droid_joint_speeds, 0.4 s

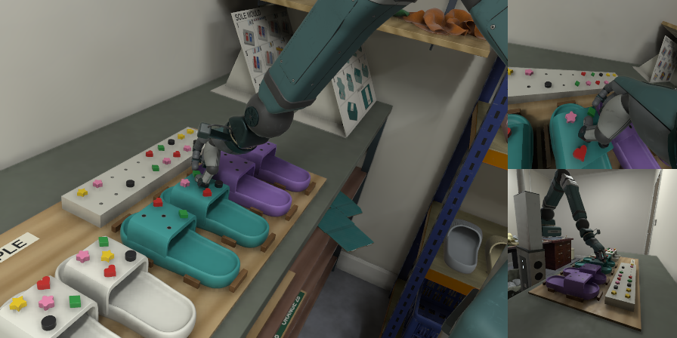R joints 95 47 104 -12 27, 32 -616 71, 26 -15 -96, -44 -90 2, 14, tips 18 26 107, 17 67 107, 7 43 68. Torso joints 705. Base. Camera 496 -75 518, -66 -57 -50, -71 68 16

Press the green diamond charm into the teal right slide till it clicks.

[0.00, -0.08, -0.02, 0.20, 0.03, 0.85, -0.002, 0.003, -0.001, 0.000, -0.003, 0.000, -0.003, 0.000, 0.007, 0.000, 0.000, 0.000, 0.000]
